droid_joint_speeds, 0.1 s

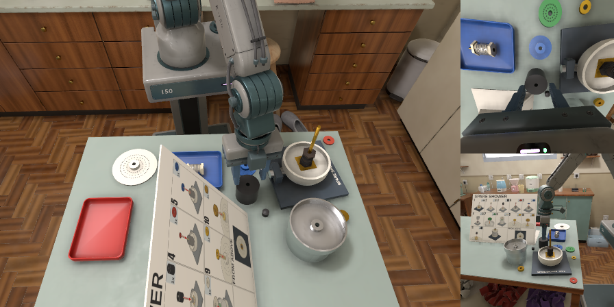R joints -8 30 4 108 -5 38 14, 552 95 77, 7 0 -100, -2 100 0, 49. Torso joints 526. Base. Camera 892 -24 627, -59 13 -80, 20 98 1

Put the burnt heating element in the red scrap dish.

[-0.54, -0.55, -0.28, 0.87, -0.34, -0.94, 0.63, 0.55, 0.000, 0.000, 0.000, 0.00]
